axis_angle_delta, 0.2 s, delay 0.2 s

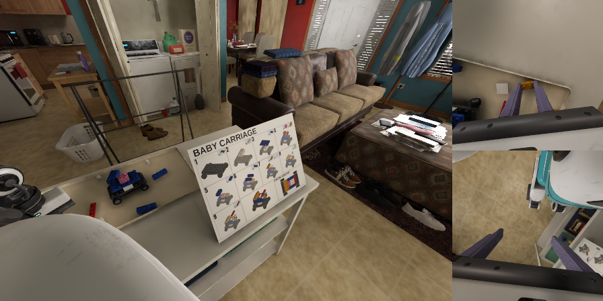R 242 -185 285, 0 0 -100, 0 100 0, 128. L 54 548 29, 0 0 -100, -100 -3 0, 30. Base. Head 35 38. Camera 141 50 530, 65 45 -62, 57 -82 0

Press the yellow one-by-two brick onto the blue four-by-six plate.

left position: 2.3 0.5 3.5; rotation: 0.01 0.01 1.00 7.7; gripper: 0.0
base: 0.0 0.0 0.0
